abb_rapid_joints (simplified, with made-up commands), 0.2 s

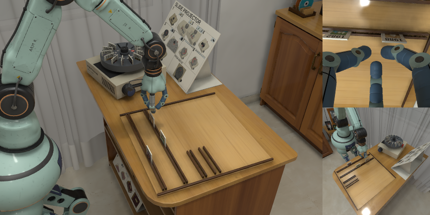R joints 7 15 113 2 42 -68, 415 -50 125, 1 0 -100, 50 87 1, 16, tips 0 -17 146, 14 8 147, -13 8 146. Torso joints 239. Base. Camera 9 -994 918, 33 72 -61, 91 -42 0
MoveAbsJ [6.8,15.1,113.4,1.9,41.8,-68.2], v10, fine, tool0;
g_MoveTo 16.0;
Set_thumb [0.0,-16.6,146.4];
Set_index [13.7,8.0,146.8];
Set_middle [-13.5,7.7,146.3];
Set_torso [239.4];
Set_base [0.0,0.0,0.0];

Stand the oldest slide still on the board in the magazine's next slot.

MoveAbsJ [12.7,17.9,112.0,2.7,40.7,-72.2], v300, fine, tool0;
g_MoveTo 16.1;
Set_thumb [0.0,-16.7,146.4];
Set_index [13.7,7.9,146.9];
Set_middle [-14.4,8.0,146.9];
